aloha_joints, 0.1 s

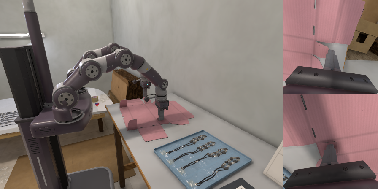R joints -10 49 15 69 -1 46 11, 561 -106 21, 0 0 -100, 0 100 0, 0. L joints 7 45 17 69 -1 49 -6, 560 243 48, 0 1 -100, -1 100 1, 0. Torso joints 604. Base. Camera 229 -939 503, 23 91 -34, 97 -26 -3
[0.116, 0.782, 0.300, 1.200, -0.009, 0.852, -0.105, 0.00, -0.180, 0.861, 0.261, 1.198, -0.014, 0.811, 0.185, 0.00, 0.604, 0.000, 0.000, 0.000]

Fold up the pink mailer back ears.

[0.071, 0.752, 0.291, 1.211, 0.005, 0.884, -0.069, 0.00, -0.180, 0.871, 0.262, 1.192, -0.009, 0.810, 0.181, 0.05, 0.603, 0.000, 0.000, 0.000]
